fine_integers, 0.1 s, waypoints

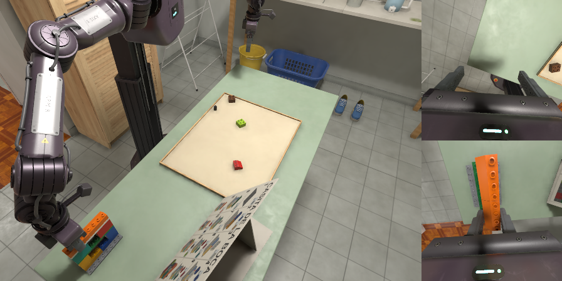R 90 -794 128, 0 -1 -100, 95 -32 0, 31. L 403 280 178, 0 0 -100, 0 -100 0, 110. Base. Camera 478 -962 795, -14 66 -74, 97 22 1
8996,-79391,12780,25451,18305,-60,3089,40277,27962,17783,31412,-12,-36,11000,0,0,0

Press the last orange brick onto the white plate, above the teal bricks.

8968,-79347,12754,25457,18419,-55,5389,40283,27974,17769,31403,-11,-19,11000,9,35,2
